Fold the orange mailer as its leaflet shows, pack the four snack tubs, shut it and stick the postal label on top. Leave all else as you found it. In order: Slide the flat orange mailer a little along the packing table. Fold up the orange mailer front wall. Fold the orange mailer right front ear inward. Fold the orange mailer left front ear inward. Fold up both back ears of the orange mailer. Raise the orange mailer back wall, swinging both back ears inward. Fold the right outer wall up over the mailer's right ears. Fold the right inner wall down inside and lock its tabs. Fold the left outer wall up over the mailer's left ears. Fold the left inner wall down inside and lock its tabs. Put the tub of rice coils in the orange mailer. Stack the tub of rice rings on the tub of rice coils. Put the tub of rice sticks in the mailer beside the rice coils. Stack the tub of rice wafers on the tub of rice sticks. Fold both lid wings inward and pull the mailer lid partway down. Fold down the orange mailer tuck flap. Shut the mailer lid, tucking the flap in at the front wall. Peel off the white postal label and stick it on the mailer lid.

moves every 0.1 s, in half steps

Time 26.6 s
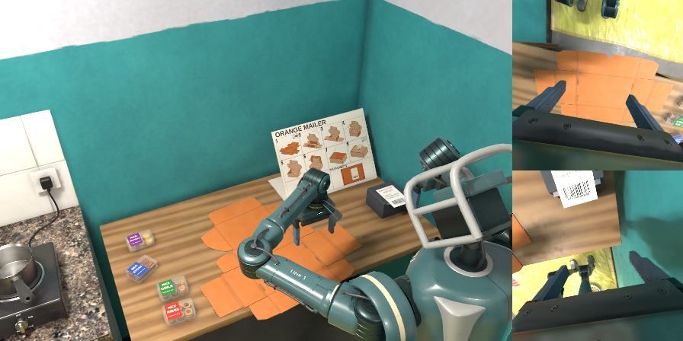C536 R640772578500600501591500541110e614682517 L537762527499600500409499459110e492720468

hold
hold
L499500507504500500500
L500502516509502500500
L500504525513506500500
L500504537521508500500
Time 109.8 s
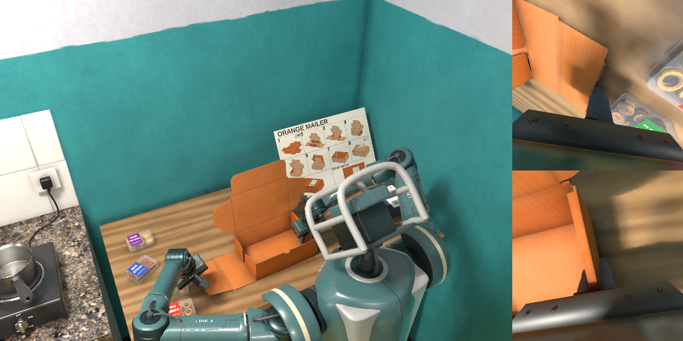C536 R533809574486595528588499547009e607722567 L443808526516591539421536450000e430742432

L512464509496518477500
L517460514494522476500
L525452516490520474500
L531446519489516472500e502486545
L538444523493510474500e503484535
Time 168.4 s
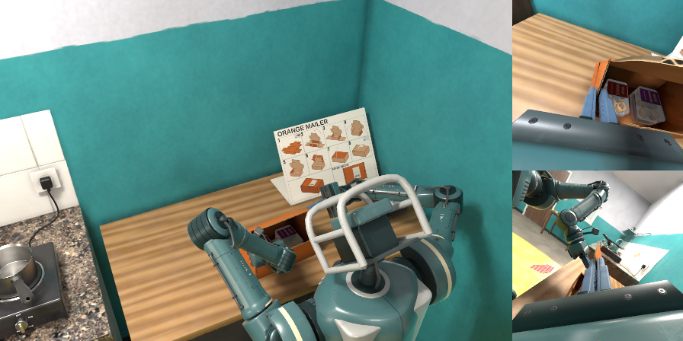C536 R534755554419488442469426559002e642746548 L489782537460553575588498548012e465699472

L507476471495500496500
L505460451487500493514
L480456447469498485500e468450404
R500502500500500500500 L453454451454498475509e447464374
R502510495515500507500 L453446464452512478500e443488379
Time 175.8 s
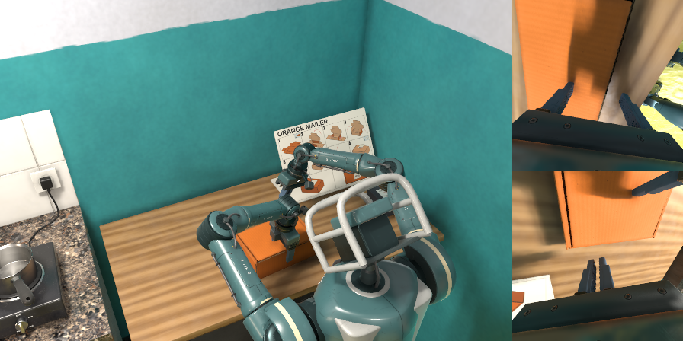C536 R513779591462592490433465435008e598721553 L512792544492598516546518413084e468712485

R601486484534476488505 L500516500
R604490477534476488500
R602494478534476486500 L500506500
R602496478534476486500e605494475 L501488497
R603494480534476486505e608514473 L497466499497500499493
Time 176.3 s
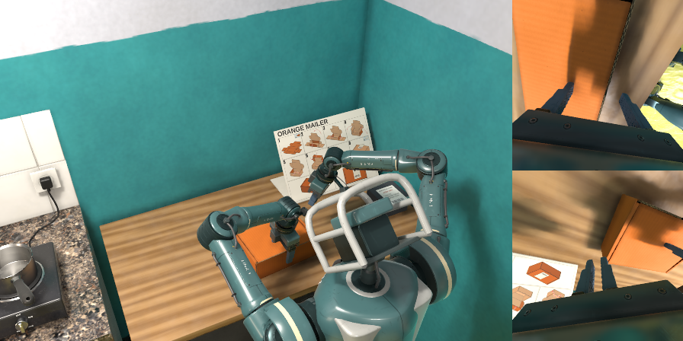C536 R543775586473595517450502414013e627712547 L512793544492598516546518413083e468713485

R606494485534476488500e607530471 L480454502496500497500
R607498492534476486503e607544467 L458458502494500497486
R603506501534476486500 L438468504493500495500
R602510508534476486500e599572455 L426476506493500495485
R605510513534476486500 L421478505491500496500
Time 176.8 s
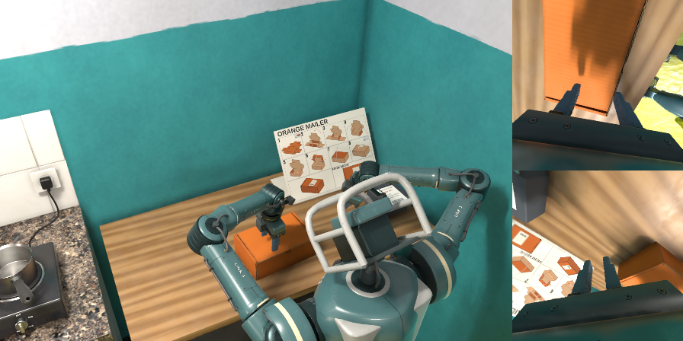C536 R569775584477589539470532410021e655725537 L502784545494599511546513412061e461712479

R607514517534476486505 L418478504491500496485
R604514516534476488500 L421478505491500496500
R602512515534478488503 L421480505491500496486
R603512514534478488500 L421478505491500496500
R602514515534478486500e541604391 L425480505494500497500
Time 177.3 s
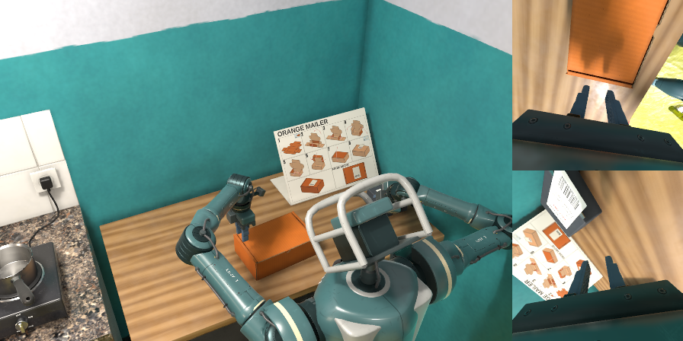C536 R597778587475575561495562422029e676752513 L480778547499600502547503412030e454715475

R602514515532478487500e525596391 L454488503496500497500
R602514515532476487505e513582390 L485496501
R604514516534476486500e504564395
R594510513533478489500e498542412
R559508509521486493500e497522449
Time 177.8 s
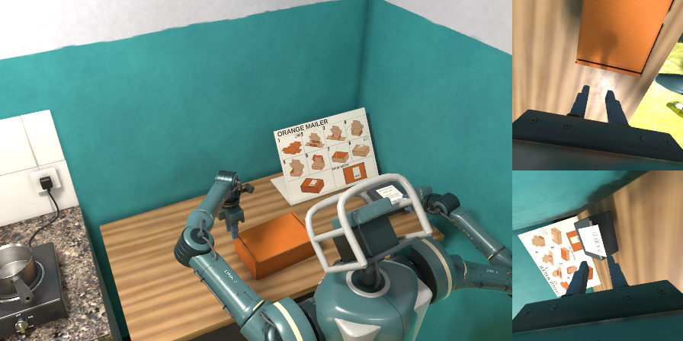C536 R627782591467555577519584449034e679772485 L472776547500600500547500412030e453716475

R520502503507496496500 Le504492500
R501500502
hold
hold
hold
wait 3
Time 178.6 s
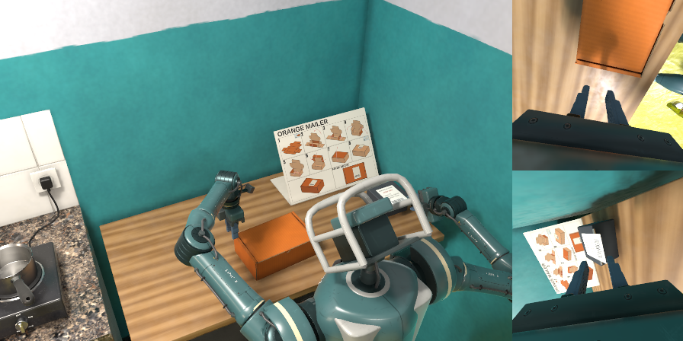C536 R630782592466553578522585452034e679772483 L472776547500600500547500412030e454715475

R487536526
R475568550e499492544
R472558561e496488559
R477524554500500500489e499474560
R485500531e501474538
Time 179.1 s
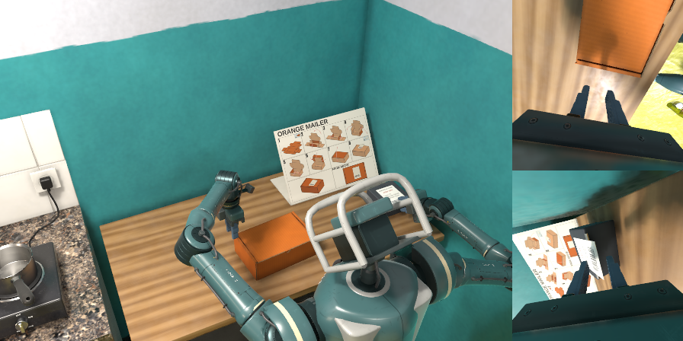C536 R625792602466553578522585452033e679768494 L472776547500600500547500412030e454715475

R495492507500500500484
R503486496
R503488494500500500486
R502490495
R501490497
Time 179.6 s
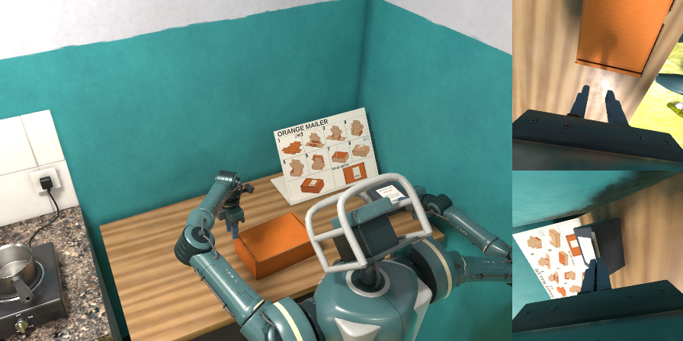C536 R624789604466552578522585452000e679767495 L472776547500600500547500412030e454715475

R503498496
R502498499 L500500500
hold
hold
hold
R498492501
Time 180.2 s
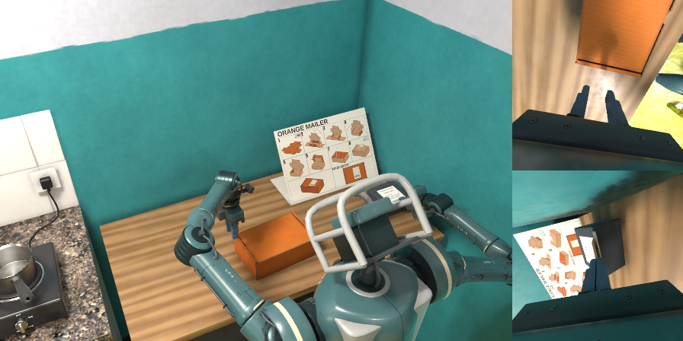C536 R625789603466553578522585451000e679767495 L472776547500600500547500412030e454715475

R498484501
R497476504
R497472504
R496468509
R493464513e497494520
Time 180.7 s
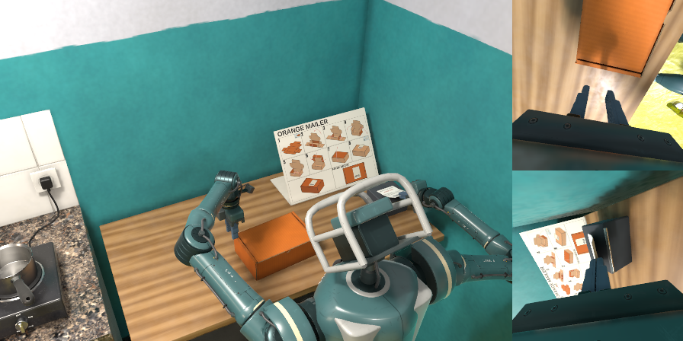C536 R624782604466553578522585452000e679765497 L472776547500600500547500412030e454715475

R493464517
R492462518
R495460512
R497460504
R500474500
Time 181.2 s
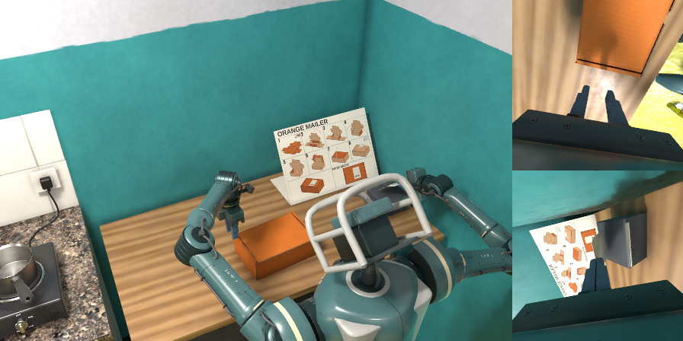C536 R622772608466553578522585451000e678761503 L472776547500600500547500412030e454715475

R500490500
hold
hold
R459498484
R419494464500498500500e496490518
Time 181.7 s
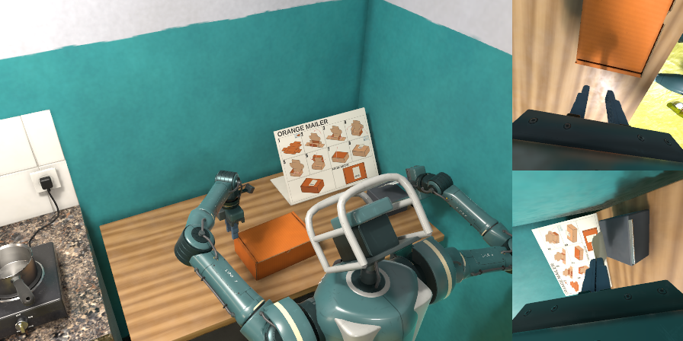C536 R619770606466553578522585452000e678760503 L472776547500600500547500412030e454715475

R403492455e491484530
R404492457e491472537
R404494457500498500500e491456542
R403494455e486446549
R401494456501498502500
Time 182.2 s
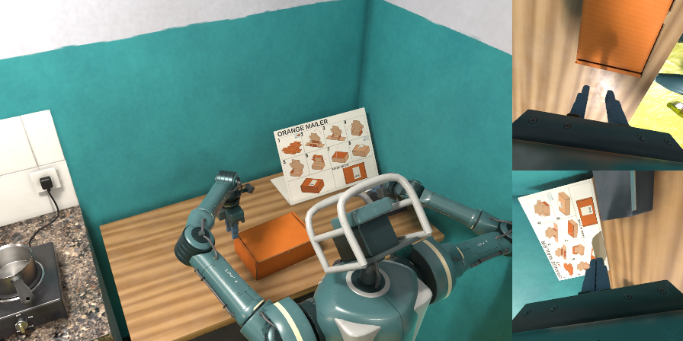C536 R593768595465553577523585452000e675751514 L472776547500600500547500412030e454715475

R404494457499498503500
R404496457498496501500
R404498457
R401498456
R403500455501498502500
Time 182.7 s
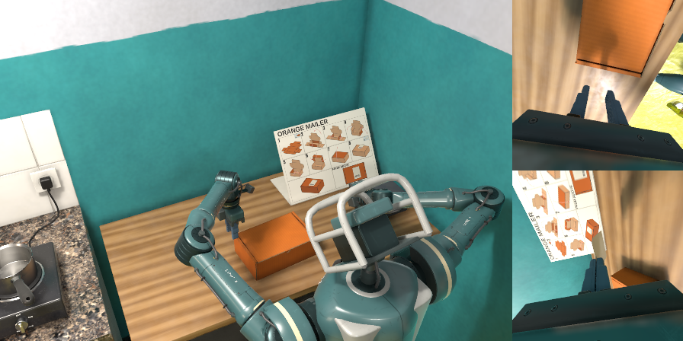C536 R566767583464553577524585452000e661733534 L472776547500600500547500412030e454715475

R403502455
R404502457498498501500
R404504457498496501500
R404504457
R404502457500498500500
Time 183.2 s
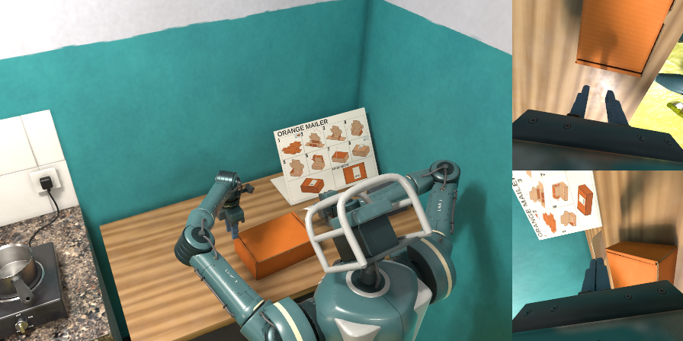C536 R540768572462553576524585453000e631721549 L472776547500600500547500412030e454715475

R409502459e385474519
R444502473500498500500
R482500492
hold
hold
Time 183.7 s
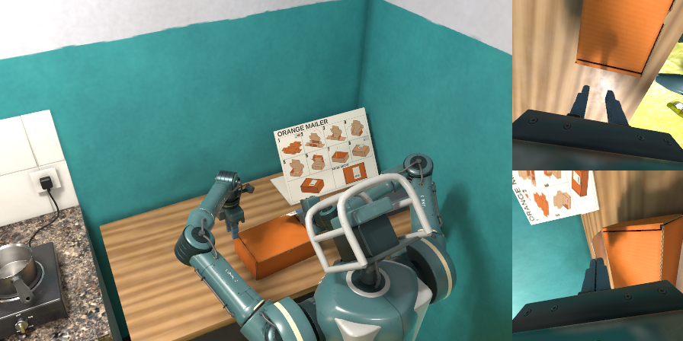C536 R527768566461553576525585453000e615718552 L472776547500600500547500412030e454715475

hold
hold
R503500501
hold
hold
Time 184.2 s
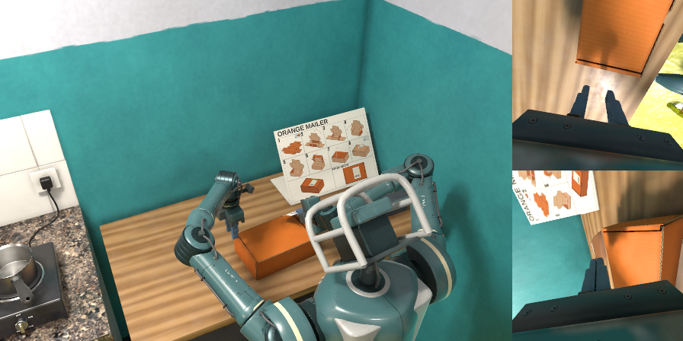C536 R527768566461553575525585453000e615718552 L472776547500600500547500412030e454715475

hold
R474504487
R449508473 L504500503500500500494
R436512467500498500500 L518506515
R442512468 L537510530500500500489
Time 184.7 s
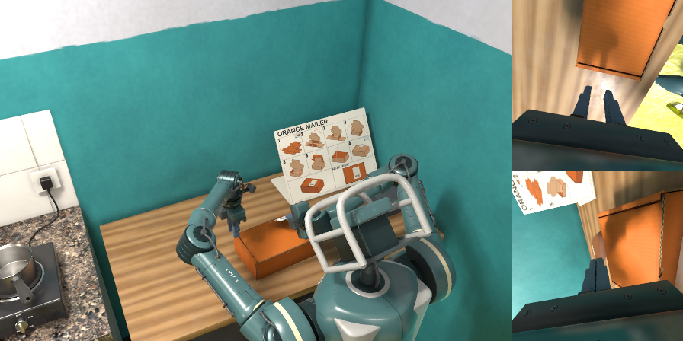C536 R517770561461553575525585453000e604718553 L475777549500600500547500412020e455715476

R467518482 L546510539
R489522492e479506500 L546512539500500500494
R502526492e492506502 L546512539
R508526486e491506500 L546510539500500500496
R509528484e493512504 L545512537
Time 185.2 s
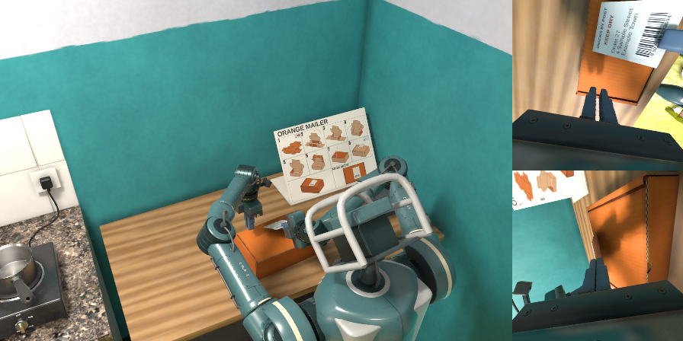C536 R515776558461553575525585453000e597720553 L487780560500600499547499412007e466719487

R508530486 L545512537500500500492
R507532487 L547512536
R506534490 L547514536
R503532494 L547520531
R503532496 L547526527
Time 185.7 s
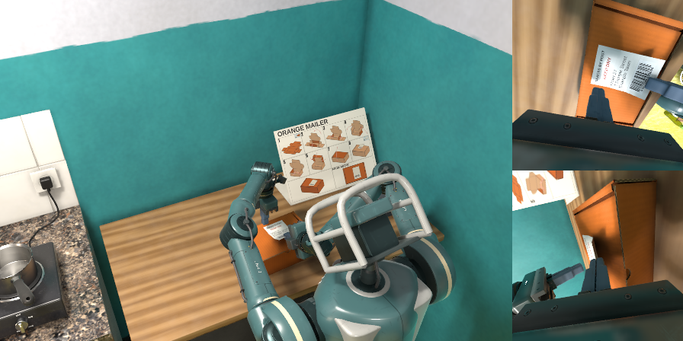C536 R516785555461553575525585453000e594725554 L500784569500600499547499412000e481725496

R502518499 L545530523
L541530521
R500500500 L527528512
L509526504
L498522501
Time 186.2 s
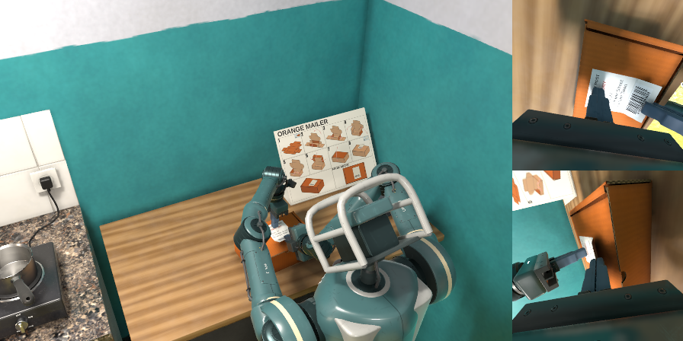C536 R517787555461553575525585453000e593727554 L508791572500600499547499412000e490731500

L498516501
L498516501500498500500
hold
L500516500500500500500
hold
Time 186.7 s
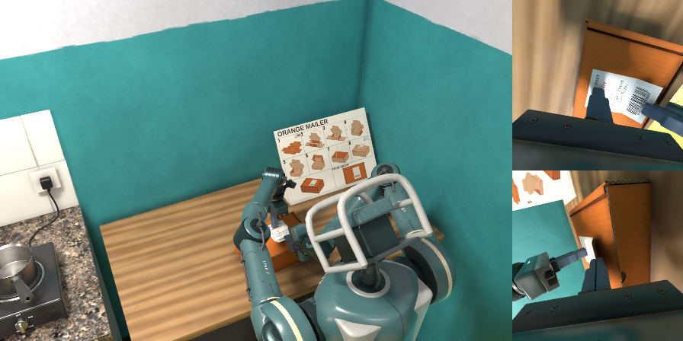C536 R517787555461553575525585453000e593727554 L508791572500600500547500412000e489731500

hold
R502490492500500500510
R512482484499500498516
R536466474491500496500 L498516501
R561458469485500493510
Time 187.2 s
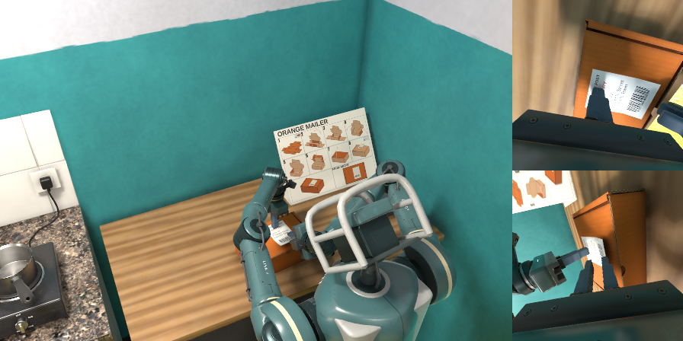C536 R522782551462557573527582450020e596724554 L508791572500600500547500412000e489731500

R578464492476500486500
R586470508467500482505e626468488 L496512502
R588472516464500481500 L498498501
R587470514464500481504 L501482497
R585470510467500482500 L515480473
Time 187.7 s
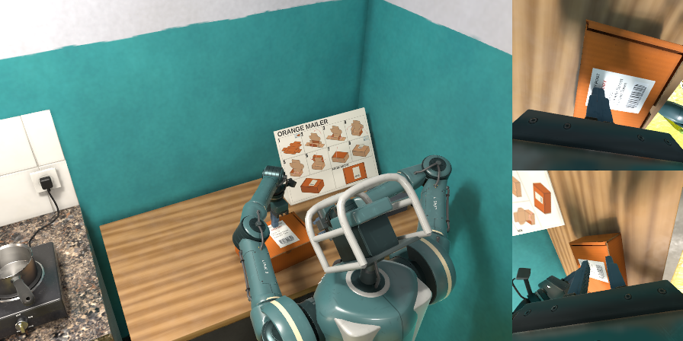C536 R545773552473581552538559429030e627718550 L508789571500600500547500412000e489730499

R580470509470502482500 L530488447
R554482507480502488500 L523508455
R521494505491500496500 L510524481
L501526497
R500502500 L498518501
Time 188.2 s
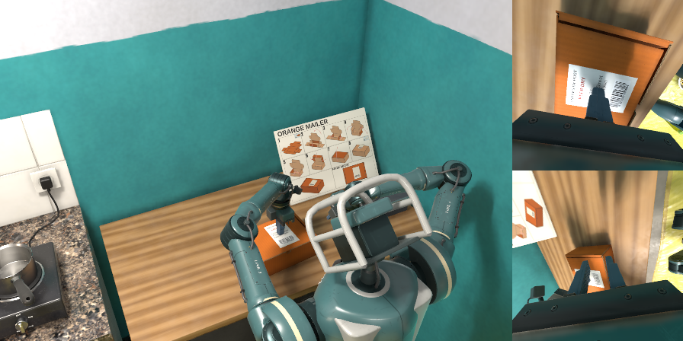C536 R554770553478588541542547422030e640720545 L512792564500600500547500412000e481726496

L498514501
hold
L498500501
L499482498
L514476476e491468487
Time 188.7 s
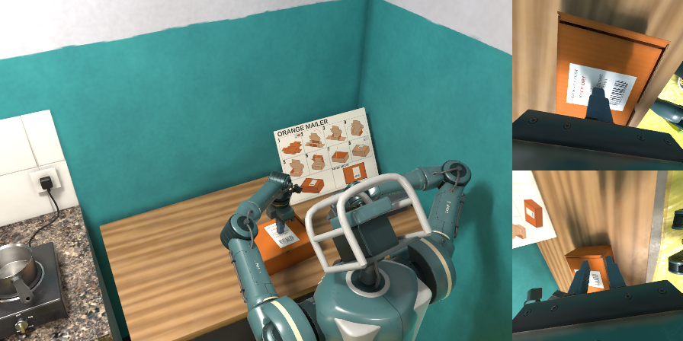C536 R554770553478588541542547422030e640720545 L512789563500600500547500412000e481725496

L532486446
L527508453
L510524481
L501528497
L500520500
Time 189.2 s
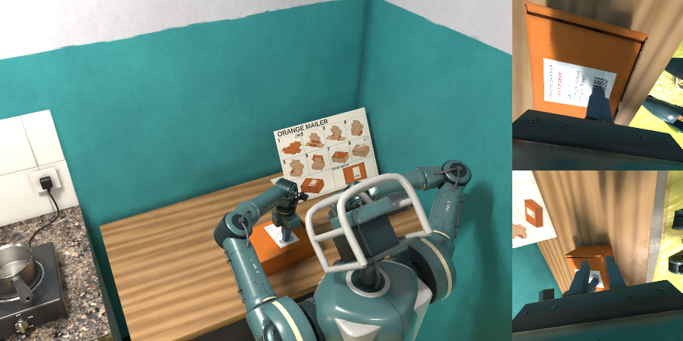C536 R554770553478588542541547422030e640720545 L516792555500600500547500412000e477721493

L500514500
hold
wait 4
R497500504
hold
hold
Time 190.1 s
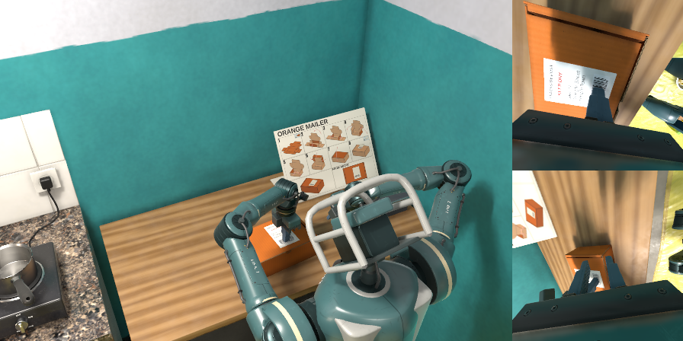C536 R554770553478588542541547422030e640720545 L516792555500600500547500412000e477721493

hold
L495472496
L483432486499500498514
L458428466
L434454442500500500524
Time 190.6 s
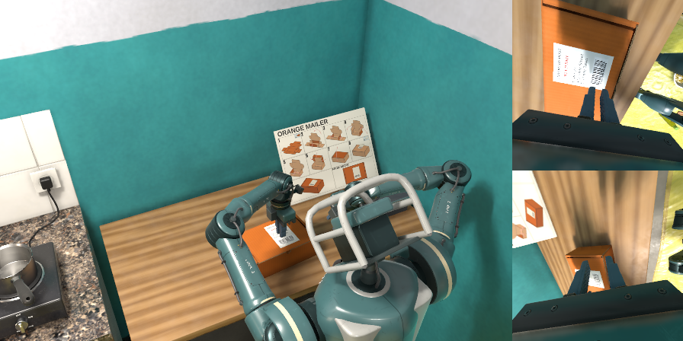C536 R554770553478588541541547422030e640720545 L512782552500600500547500412011e472715489

L421472431e424466432
L420476428500500500518e427472426
L419478426e430480422
L417480427498500501515e434488420
L415478428e439494417
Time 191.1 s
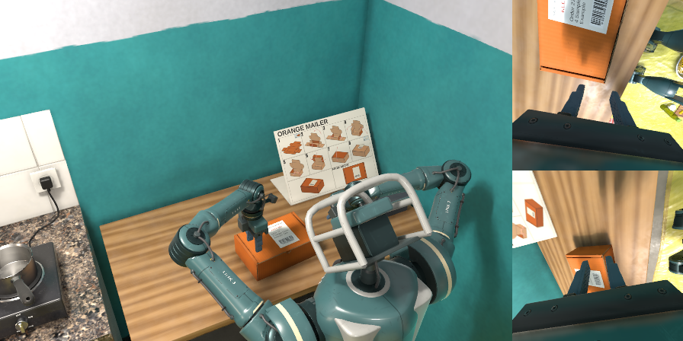C536 R554770553478588541541547422030e640720545 L488774531500600500547500412050e452709468

L423480435e451498422
L453488460
L484496484
hold
L501500502
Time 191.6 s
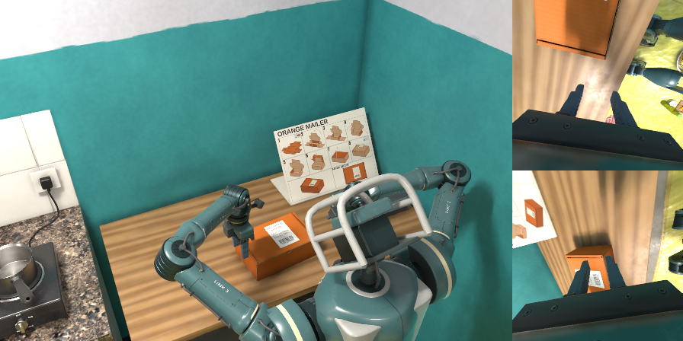C536 R554770553478588541541547422030e640720545 L480772524500600500547500412049e445709457

hold
hold
hold
hold
hold
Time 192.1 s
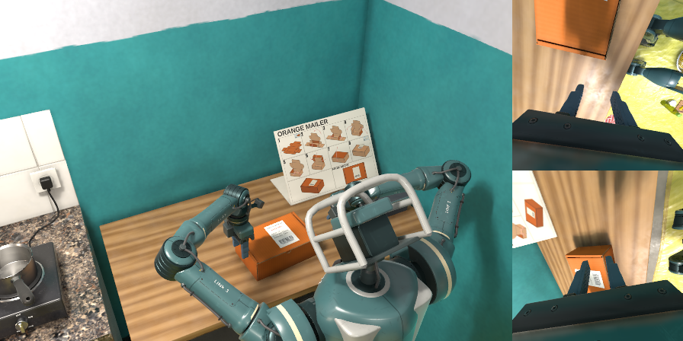C536 R554770553478588541541547422030e640720545 L479772524500600500547500412049e445709457

hold
hold
hold
hold
hold
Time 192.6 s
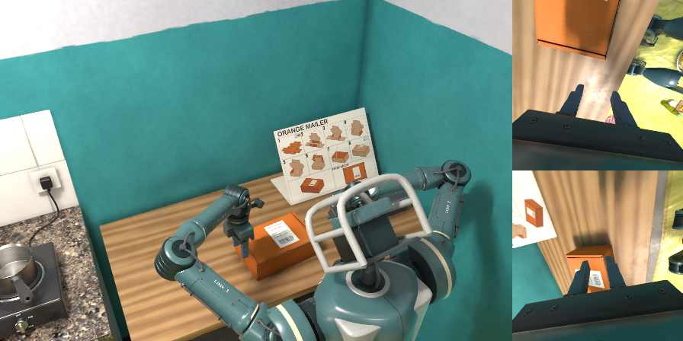C536 R554770553478588541541547422030e640720545 L479772524500600500547500412049e445709457

done
